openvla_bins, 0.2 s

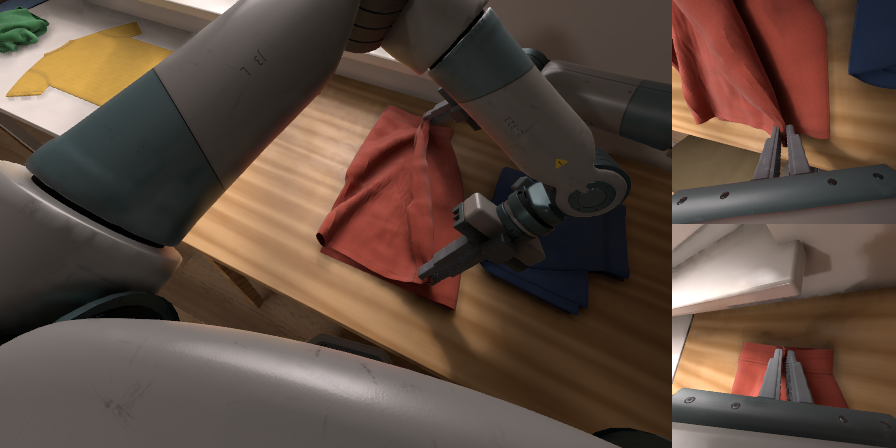R 250 -279 733, -26 -10 96, 77 59 27, 8. L 172 93 513, -49 56 67, 82 55 15, 11. Base. Camera 536, 0 -51 -86

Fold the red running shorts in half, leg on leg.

129 128 128 128 128 128 10 129 129 128 128 128 128 11 128 128 128
